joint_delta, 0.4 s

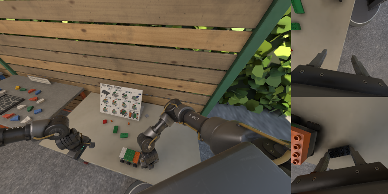R joints 59 9 -122 107 -63 -39 7, 270 -100 23, 0 0 -100, -1 -100 0, 63. L joints 82 35 -116 111 -64 -16 38, 428 250 151, 0 0 -100, -82 57 0, 77. Torso joints 896. Base. Camera 128 -27 815, 68 -24 -70, -33 -94 0

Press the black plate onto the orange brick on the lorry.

R585460506583440556420489 B500500500
